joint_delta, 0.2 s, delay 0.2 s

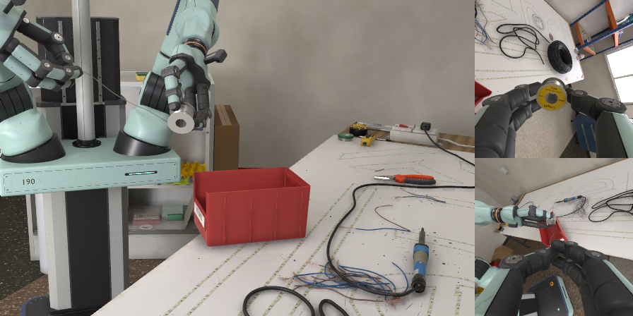R joints -15 45 -34 45 -78 -126 -101, 697 -90 380, -5 81 -59, 78 -34 -52, 0, tips 0 -3 174, 15 4 176, -15 6 177. L joints -17 12 -7 115 47 0 88, 697 121 298, 78 -34 -53, 29 -56 78, 33, tips 0 27 176, 15 -28 177, -15 -29 178. Torso joints 471. Camera 1752 -156 520, -90 34 -28, 34 94 3

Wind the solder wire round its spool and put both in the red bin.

R471492483534487528475500t500515492i500488495m500487494 L516500518501313495304485t500492498i500507498m500508498
